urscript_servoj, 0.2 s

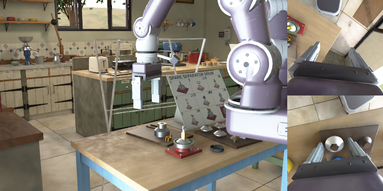R joints 57 24 63 91 2 2 -39, 205 -410 873, 0 1 -100, 33 94 1, 78. L joints -4 13 11 120 0 36 4, 381 163 1111, 0 0 -100, 0 100 0, 94. Torso joints 825. Base. Camera -114 940 1315, 54 -82 -20, -84 -55 -1
servoj([0.9919, 0.4182, 1.1039, 1.5964, 0.0316, 0.0307, -0.6848]) # right
rq_move(44) # right
servoj([-0.0782, 0.2337, 0.1869, 2.0910, 0.0014, 0.6299, 0.0767]) # left
rq_move(0) # left
set_torso([0.825])
set_base([0.000, 0.000, 0.0000])

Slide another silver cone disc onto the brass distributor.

servoj([0.9952, 0.4196, 1.1024, 1.5939, 0.0315, 0.0329, -0.6879]) # right
set_base([0.000, 0.000, 0.0001])
